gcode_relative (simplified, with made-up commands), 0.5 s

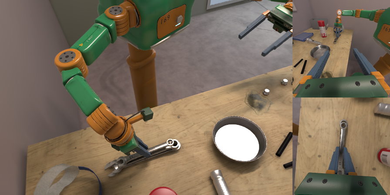R 381 -341 43, 12 32 -94, 94 -35 0, 13. L 398 92 209, -14 -93 -34, -99 10 12, 80. Camera 640 -484 649, -53 35 -77, 63 77 -8

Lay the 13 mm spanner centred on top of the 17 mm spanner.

T1 G91 G1 X-0.5 Y-1.3 Z-8.4 A0.1 B0.1 C-0.5 S0.0
